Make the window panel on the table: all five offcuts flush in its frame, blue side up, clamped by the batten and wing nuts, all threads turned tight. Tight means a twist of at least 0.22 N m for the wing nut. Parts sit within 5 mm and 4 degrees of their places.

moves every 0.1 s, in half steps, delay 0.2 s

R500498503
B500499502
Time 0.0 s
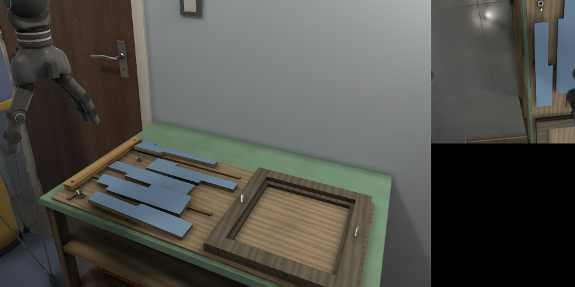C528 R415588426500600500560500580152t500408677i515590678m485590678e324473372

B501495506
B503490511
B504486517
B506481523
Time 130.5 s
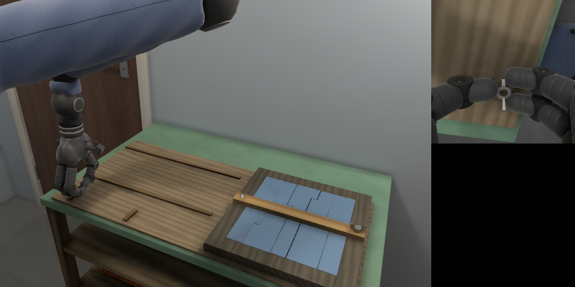C528 R406653465499600496470496405007t500483658i515511659m485514660e494520428

R572448493t500504498i500498499
R590476491
R597492493e544492412
R600498493t500503499i500499500e540494414
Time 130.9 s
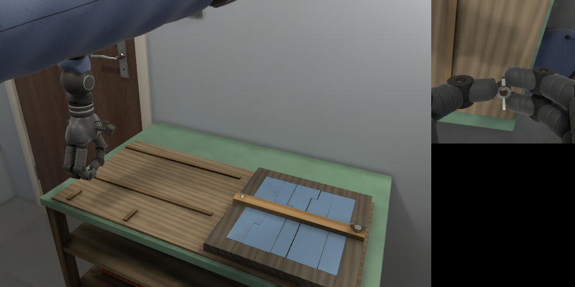C528 R418640463498600496470496405007t500483658i515511659m485514660e499508415

R599498491e537502417
R599498491e533502418
R599498491500498500500e527502421
R600498493e524504424
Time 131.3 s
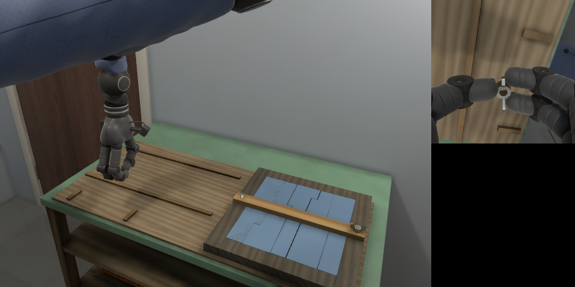C528 R441640461498600496471495405007t500483658i515511659m485514661e508507396

R600498493e520504431
R600498493e516504439
R599498491e515504440
R597498493501500499500i500499499e511504447
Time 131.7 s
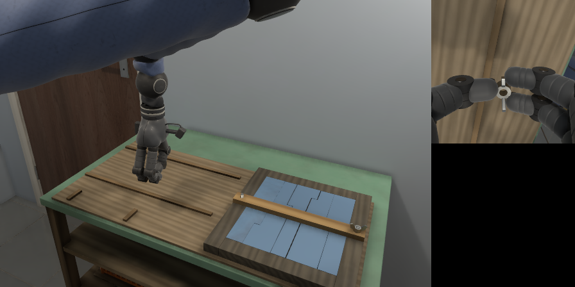C528 R463640460497600496471495404007t500483658i515511660m485514661e513507380

R599498491
R599498491
R599498491
R599496491e505504469
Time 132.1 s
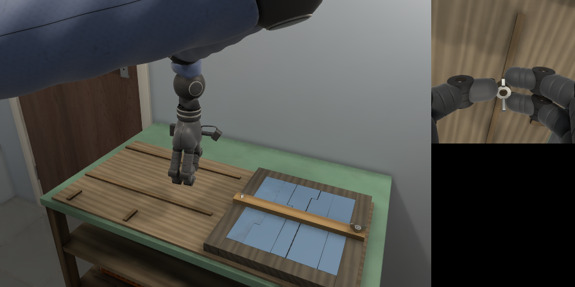C528 R486640458497600496471496404007t500483658i515510659m485514661e516508368

R595498493e503502476
R586500493e504506481
R566508494e504510490
R541516497
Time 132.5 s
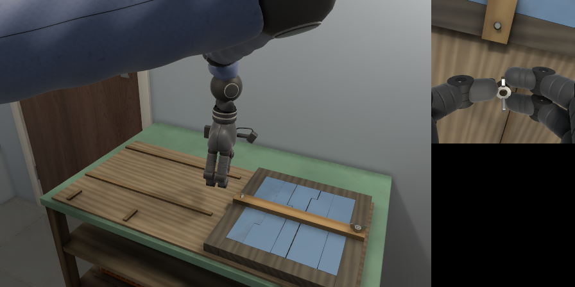C528 R505640456497600496472496404007t500483658i515510659m485514661e517509360

R517514499t500504498
R503506500t500503499
hold
hold
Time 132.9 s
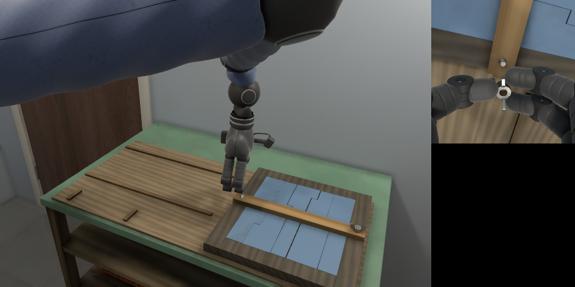C528 R516643455497600496471495404007t500483658i515511659m485514661e518510359

hold
hold
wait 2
R507500498501500501500
R518504495
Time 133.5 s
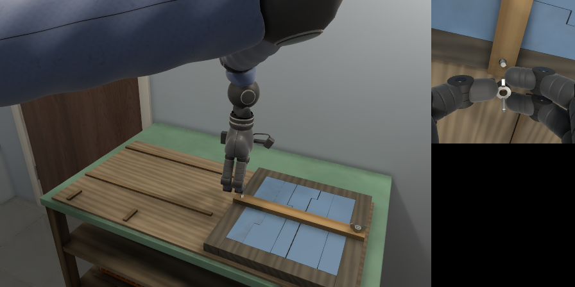C528 R516644455498600496471496404007t500483659i515511659m485514661e518511359

R521508492501500501500
R518510495501500501500
R510510495501500501500
R501508499
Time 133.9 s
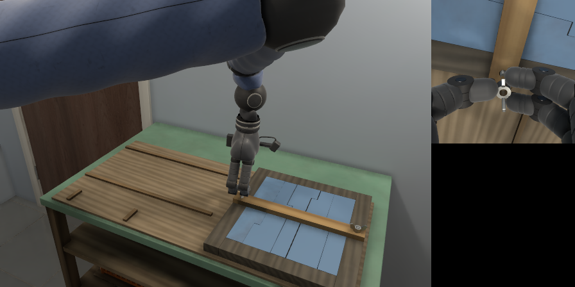C528 R520645454496600497471496404007t500483659i515511659m485514661e518512358

R499504499
hold
hold
hold
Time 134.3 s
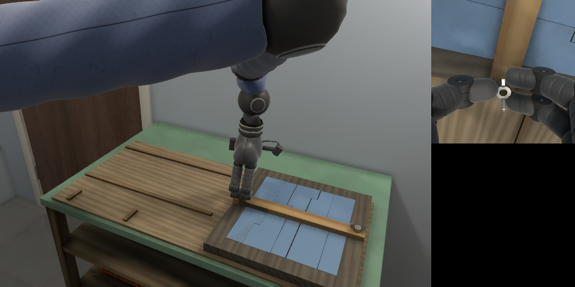C528 R521647454496600498472497404007t500483659i515511659m485514661e519514357

R497500500
R499502499497500500500
R499504499
R497502500
R497500500
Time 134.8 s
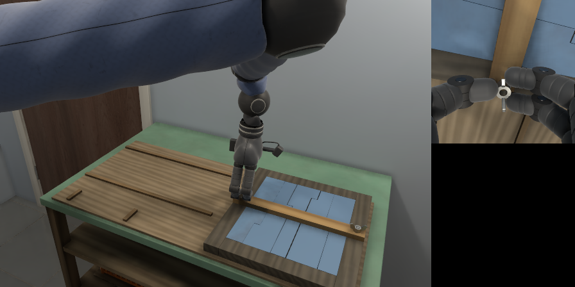C528 R521648453496600497472496404007t500483659i515511659m485514661e519514358

hold
hold
R497500500
R497502500
R497502500
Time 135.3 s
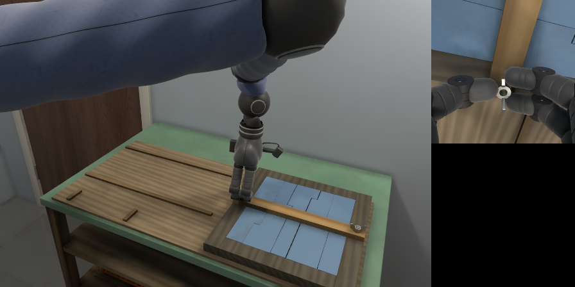C528 R521649453496600496472495404007t500483659i515511659m485514661e519514358

R497502500500504500500
R499500499500524500500
R497498497500548500500i500499500e504514487
R497498497501572499500t500504498i500498499m500494497
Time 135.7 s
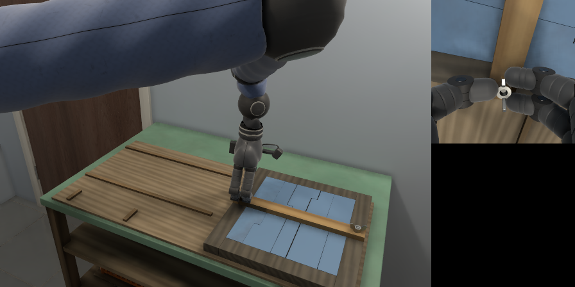C528 R521650453496600496470495405007t500483659i515510659m485514661e519515359

R497498497501588499500
R496498496500586500500
R496498499500576500500m500495497e504522487
R496498499500546500500t500501499i500499500m500498499
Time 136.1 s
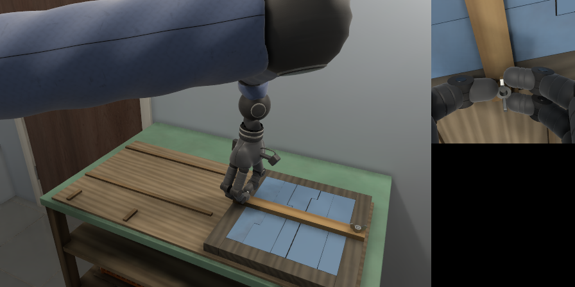C528 R521650453495600500429496430006t500483659i515509659m485515661e520519354

R497498500500516500500t500499500i500501500m500501500
R497496500t500498500i500503500m500502500
Rt500496500i500504500m500503500
R497494500499500499500t500495500i500505500m500504500
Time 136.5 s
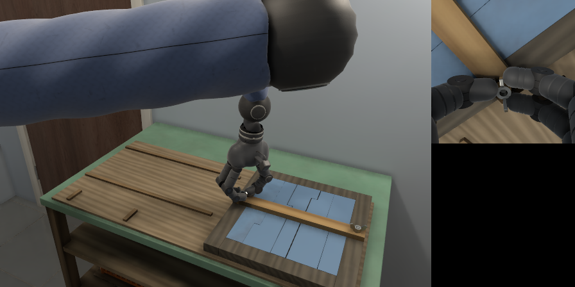C528 R521650453495600501408496460007t500483658i515509659m485515661e520521351

R497492500t500490500i500514501m500510500
R497490500500500497500t500484501i500521501m500517500
R496490499t500483508i500527514m500523512
R493490499t500481516i500519515m500517514
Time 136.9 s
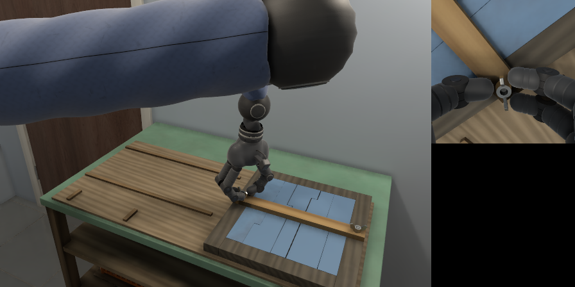C528 R521649453495600501408496461019t500477659i515516659m485520661e520521352

R493490499i500510512m500509511
R492490500500500497500i500505506m500505506
R490490499i500503503
R490490499
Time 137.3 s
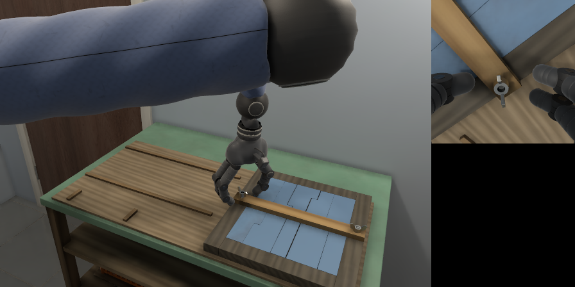C528 R520648453496600501408497461065t500455673i515542674m485543674e520520351

R491490497499500499500
R490490499
R492490500500500497500
R492490500
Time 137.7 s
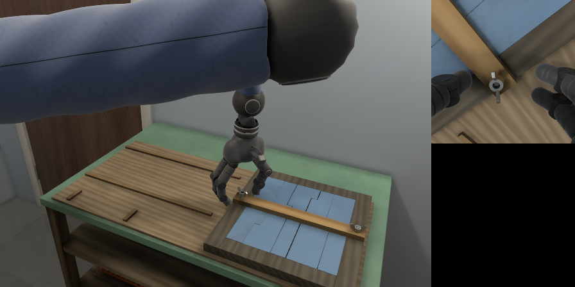C528 R519646452498600501408498461070t500453675i515545677m485546677e520519351

R490490499
R491490497499500499500
R491492497
R489494498
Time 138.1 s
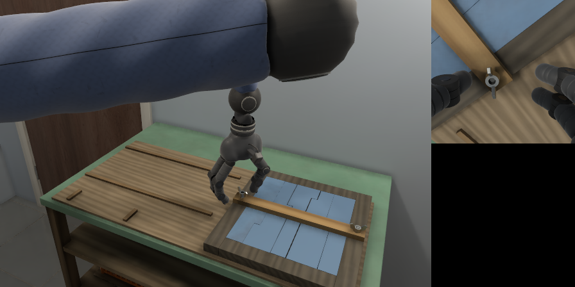C528 R517645452499600501408499461070t500453675i515545677m485546677e520518351

R490496499
R493496499
hold
hold
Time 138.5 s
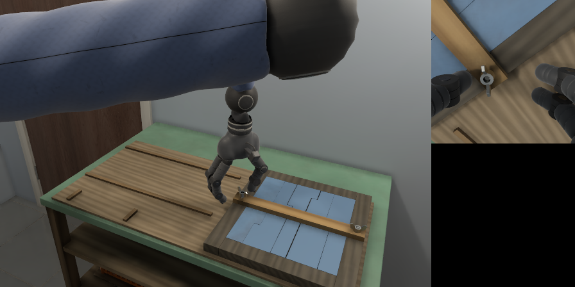C528 R516644452499600500408499461070t500453675i515545677m485546677e520518351

hold
R497498483500500497500
R493498463
R483498460
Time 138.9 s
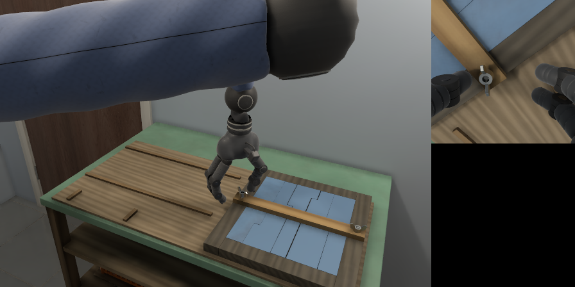C528 R515644451500600500408500461070t500453675i515545677m485546677e520518351

R471498467e500502470
R463498481e500500489
R456496497t500502500e500500503
R458498513t500503500e501502520
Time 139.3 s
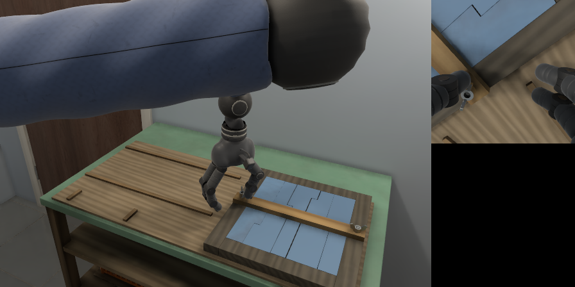C528 R512644443501600500408501461072t500451675i515545677m485546677e520518343

R464498527e501502531
R479496537t500503500
R493496543t500502500
R510498539
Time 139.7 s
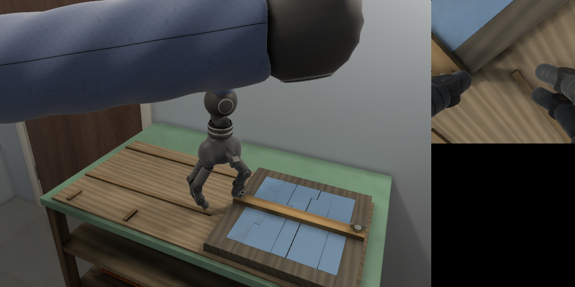C528 R504645447501600500408501461070t500453675i515545677m485546677e520518347

R525498532
R535498519t500498501
R538498503t500496501
R538498486
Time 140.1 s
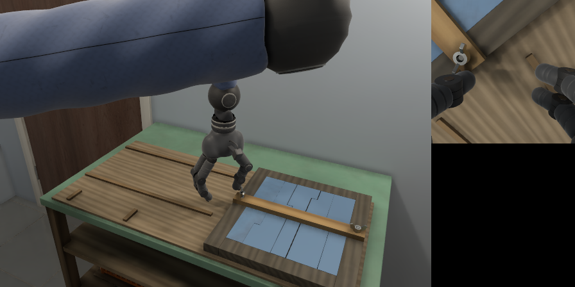C528 R507644455500600500408500461066t500457675i515545677m485546677e520518355

R530498474t500495500e502500469
R516498463t500496500e502500460
R500496459t500497500e501500458
R486498459
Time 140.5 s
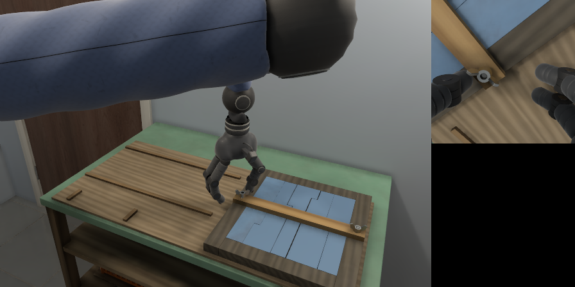C528 R515645451500600500408500460071t500452675i515545677m485546677e520518352

R472496468t500501500
R460498481500500500500t500503500
R456496497t500504500
R458498513t500505499
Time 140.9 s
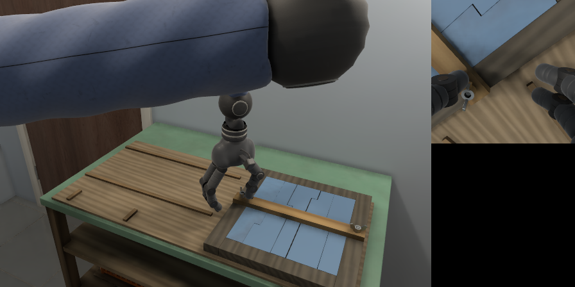C528 R512645444501600500408501461074t500449676i515545677m485546677e520518344

R464498527t500505499
R477496539t500505499
R493496543
R510498539e498498537
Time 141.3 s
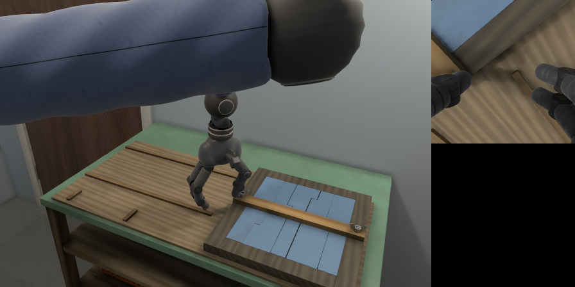C528 R504645447501600500408501461069t500454675i515545677m485546677e520518347

R524498530t500499501
R535498519t500497501
R540498504t500496501
R538498486t500495501
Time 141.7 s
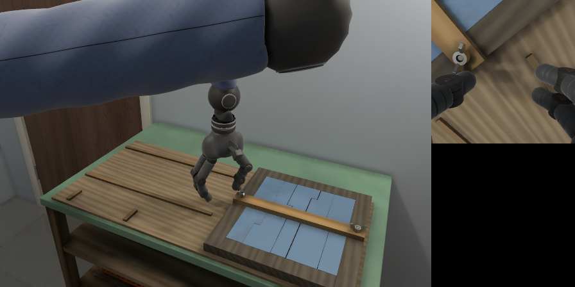C528 R507645455500600500408500461065t500458675i515545677m485546677e520517355

R529498472t500495500
R516496463t500495500
R501496458
R485498461e500502465
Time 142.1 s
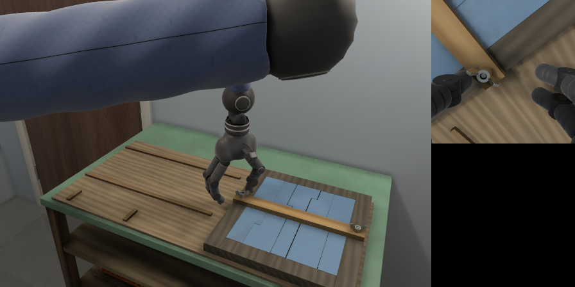C528 R515645451500600500408500460070t500453675i515545677m485546677e520518351

R469498468t500501500e499498475
R460496481t500503500
R456496497t500504500
R459498514t500505500
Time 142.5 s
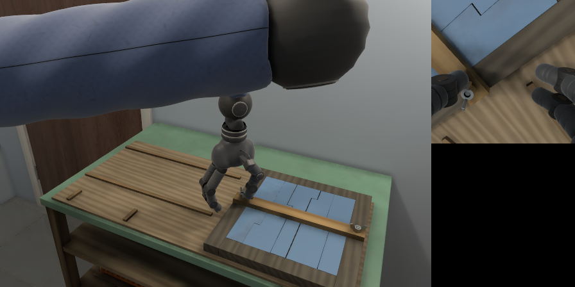C528 R511645444501600501408501460074t500449675i515545677m485546677e520518344

R464498527t500505500
R479498537t500505499
R493496543
R510498539
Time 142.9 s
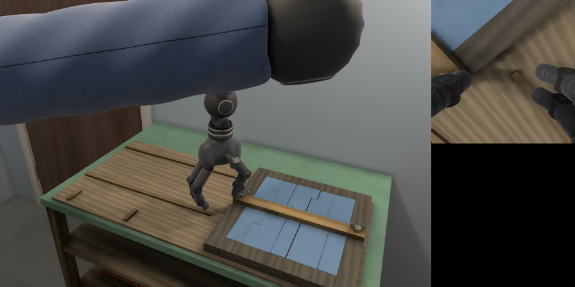C528 R504645447501600500408501461070t500453675i515545677m485546677e520518347

R525498532e499500524
R536498517t500497501e499498513
R541496503t500496501
R536498485t500495501
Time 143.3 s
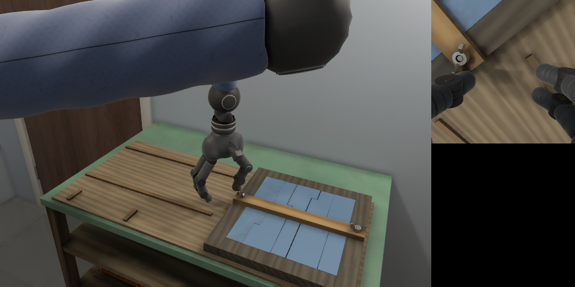C528 R507645455500600500408500461066t500457674i515545677m485546677e520518355

R529498472
R516498463t500496500
R500498459
R485498461t500499500
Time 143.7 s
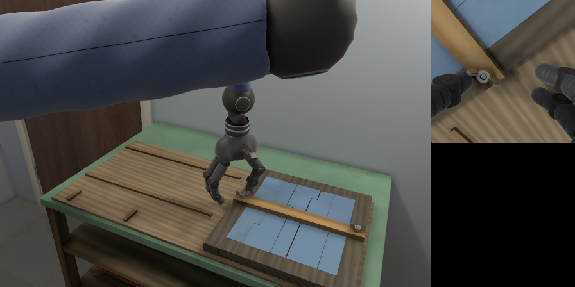C528 R515645451500600500408500460070t500453675i515545677m485546677e520518351

R471496470t500501500
R460496481t500502500
R456496497t500504500e500498503
R459498514e499496524
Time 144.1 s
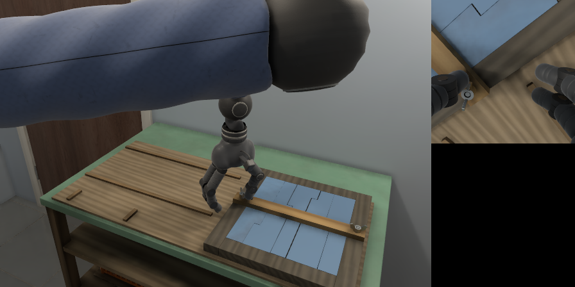C528 R512645444501600501408501460074t500449675i515545677m485546677e520519343

R466498528t500505500
R479496537
R494496541t500503500
R511496538
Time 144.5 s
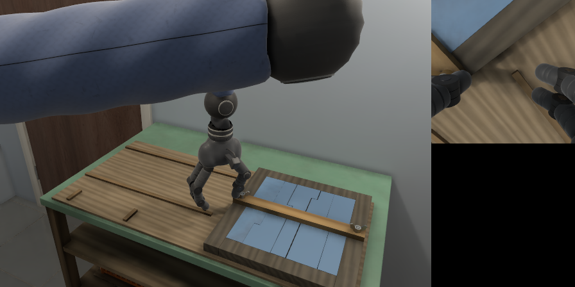C528 R504645447501600500408501461070t500453675i515545677m485546677e520518347

R524498528t500499500
R517498514t500497500
Rt500496500
Rt500495500
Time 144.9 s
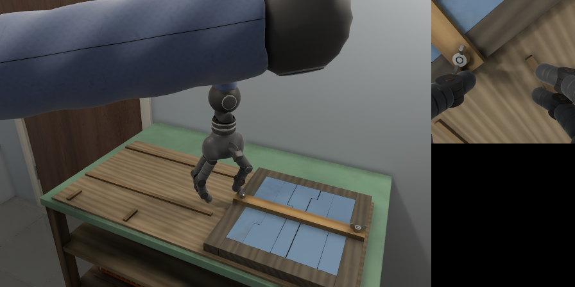C528 R507645454500600500408500461066t500457675i515545677m485546677e520518354

Rt500495500
R499496501t500495500
hold
hold
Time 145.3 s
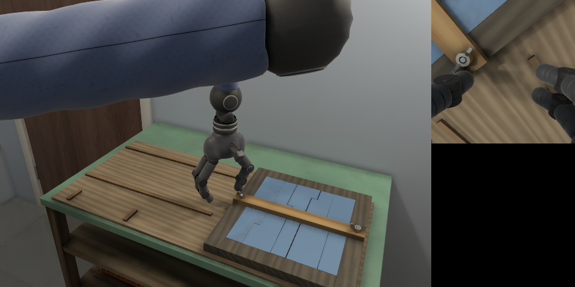C528 R507645454500600500408500460068t500455675i515545677m485546677e520518354

R494492500t500496501
R493486499
R494480500
R499478499t500499500
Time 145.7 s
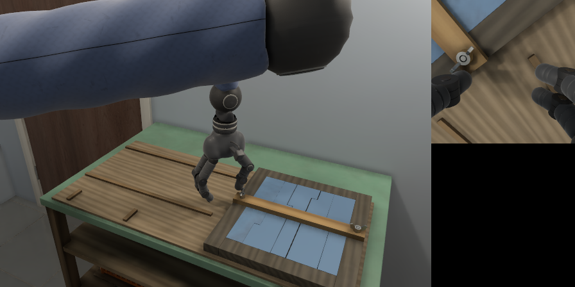C528 R507645454500600500408500460071t500452675i515545677m485546677e520518354

R506478500500504500500t500502500
R514480500500508500500t500506495i500496494m500496494
R521486501500518500500t500511489i500488483m500488483e499494499
R524494501500526500500t500513484i500489485m500489485
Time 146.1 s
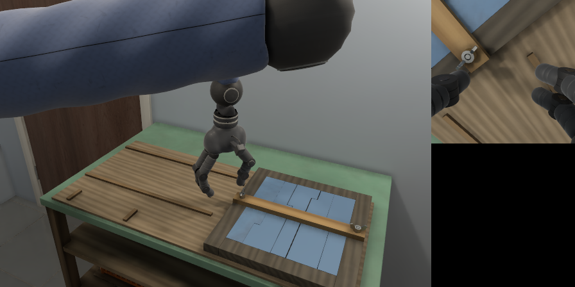C528 R508641454500600501407500462072t500451676i515545676m485545677e519516353

R524496501500528500500t500511488i500490490m500490490
R524498498500530500500i500490497m500490497
R524498498499530499500t500503498i500494499m500494499
R525498499499530499500t500503500i500495500m500495500
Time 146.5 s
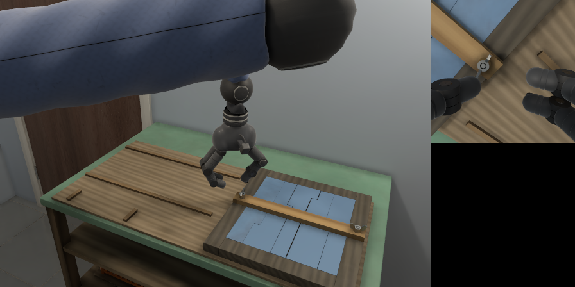C528 R514640454500600501402500480042t500467660i515531660m485531661e519516352

R523502499501530499500t500505500i500496500m500496500
R520508499501528499500t500507500m500496500
R513512498500520500500t500506498i500498499m500497499
R503514500500510500500t500502500i500499500m500499500
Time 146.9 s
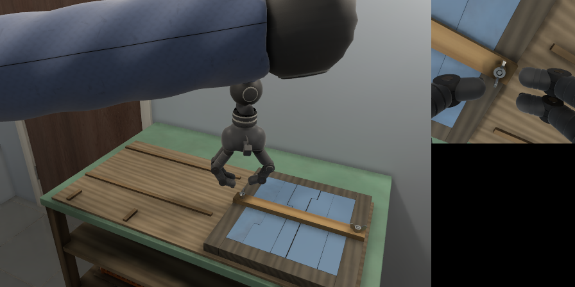C528 R520641454500600500400500503030t500471659i515524660m485524660e520518351

R500510500t500502499i500496499m500496499
R499502499500502497500t500508496i500491497m500491497
Rt500502500i500499500m500498500
R497496500500500500500t500499501i500503501m500503501
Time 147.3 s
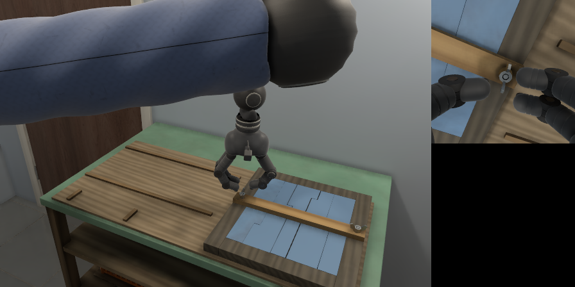C528 R521644454500600500401500511023t500476658i515521659m485521659e520520351

Rt500496503i500505502
hold
R497498500500502500500
R496506499500512500500
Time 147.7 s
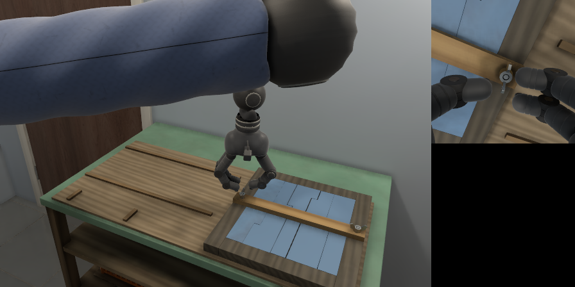C528 R521643454500600500401500511022t500477658i515522660m485521660e520520351

R496516499500520500500e502512504
R497522500500522500500
R497522500500520500500
R497518500500514500500
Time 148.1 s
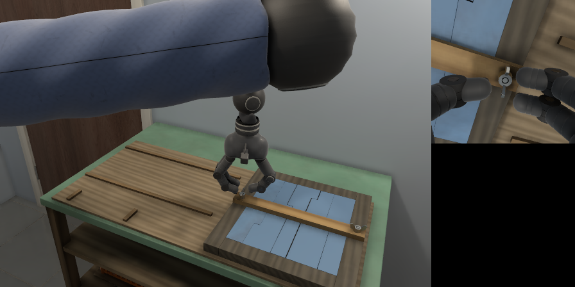C528 R521646454500600500402500521023t500476659i515522660m485522660e520522352

R497510500
R497504500
hold
hold
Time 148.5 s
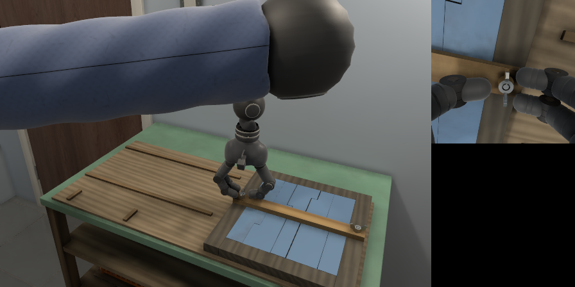C528 R521650454500600500404500529023t500476659i515522660m485522660e521524352

Rt500506500i500496500m500496500
Rt500507500i500495500m500495500
hold
Rt500504500i500495500m500495500
Ri500495500m500495500
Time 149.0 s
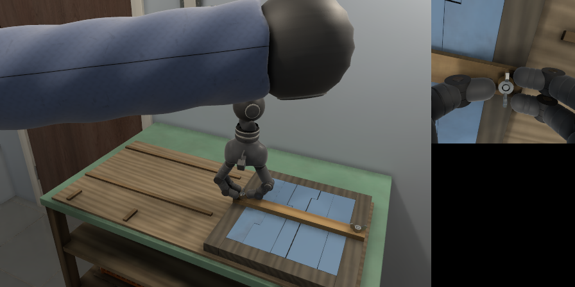C528 R521650454500600500404500529016t500480659i515520660m485519660e521525352

Rt500503499i500495500m500495500
Rt500500499i500495500m500495500
Rt500502498i500498499m500498499
Rt500508495i500494496m500494496
Rt500514491i500489493m500489493
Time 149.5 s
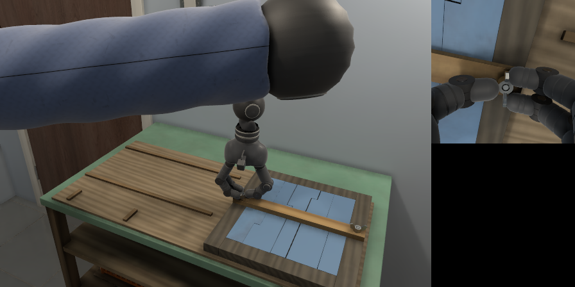C528 R521650454500600500404500529007t500484659i515513660m485513660e521525352

Rt500515491i500488493m500488493
Ri500487493m500487493
Rt500515492m500486493
Ri500486493
Rt500515491
R497498500500506500500
R496498499500538500500
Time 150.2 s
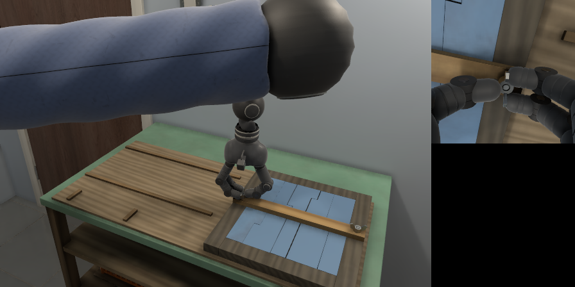C528 R521650454501600500404501529004t500486658i515513660m485513660e521524353

R496498499501572501500e503518491
R496498499501588501500
R494498497501594501500
R494498497501594501500e503524491
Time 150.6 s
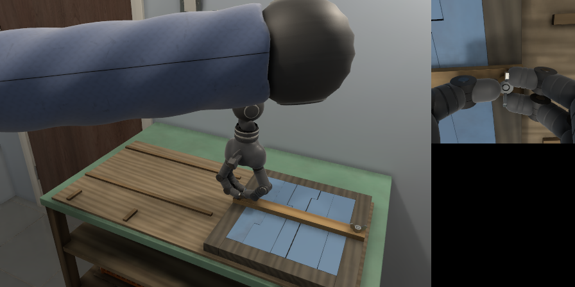C528 R521650453501600500421501561004t500486658i515512660m485513660e521526352

R494498500501592501500
R494498500500592500500
R494498500500592500500e501520499
R493498502501590501500
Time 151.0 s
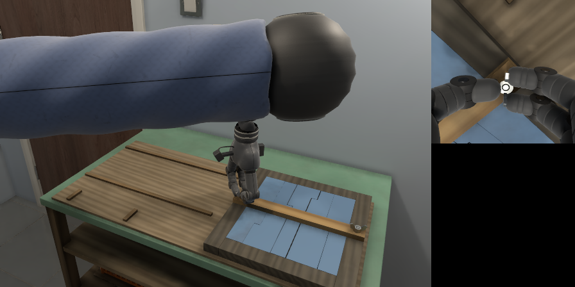C528 R521650453501600500479500598004t500486658i515512660m485513660e521530350

R493498502503590500500
R493498502501592499500e501518496
R494498503501590499500
R494498503501590499500
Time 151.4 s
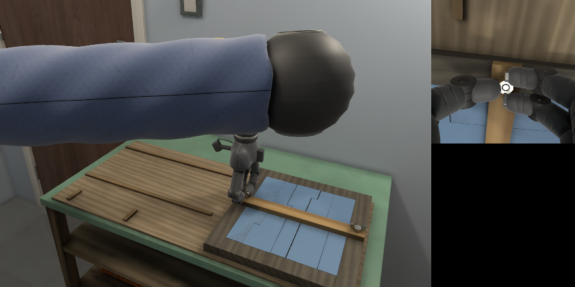C528 R520650453500600500547500588004t500486658i515512660m485513660e522534349

R494498503503586500500e500520494
R496498504503554500500
Rt500515492i500487492m500485491
hold
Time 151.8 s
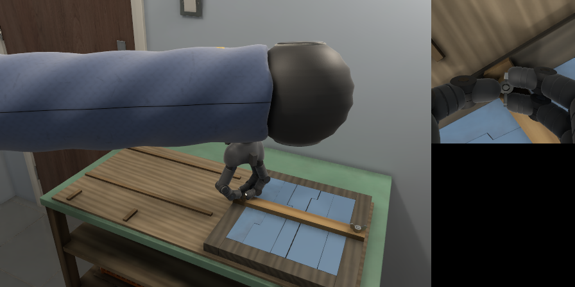C528 R520651453500600500590500543004t500486658i515512660m485513660e522537349

hold
Rt500511493i500490494m500488493
Rt500504498i500497498m500496498e500496500
R496498502t500499500i500501500m500501500
Rt500498500i500502500m500502500e500492500
